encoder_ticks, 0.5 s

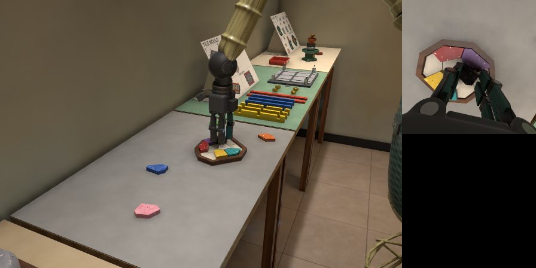R joints 137 15 11 118 -43 -27 51, 646 -219 48, 0 0 -100, -23 -97 0, 38. Torso joints 623. Camera 356 755 517, 32 -85 -42, -94 -34 -1
3606,2213,2169,3388,1560,1743,2629,38,623

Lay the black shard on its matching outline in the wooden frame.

3597,2208,2170,3381,1561,1748,2630,33,623
